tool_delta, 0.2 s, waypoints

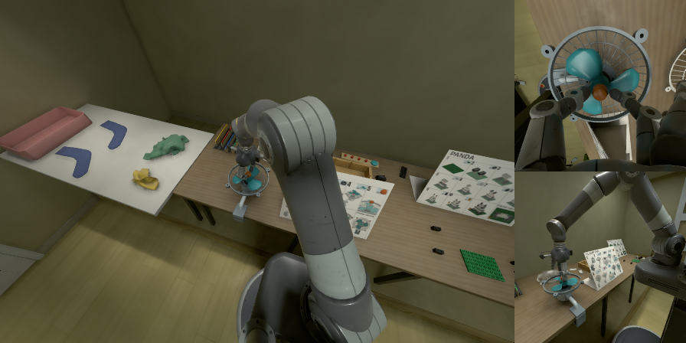R -46 685 520, 0 100 0, 51 0 86, 33, tips 0 -30 175, 30 124 157, 0 27 178, -30 124 157. Base. Camera 851, 0 79 61, 100 0 0

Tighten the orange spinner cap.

R500499500500500450499t500500500i500500500m500500500r500501499 B500500500
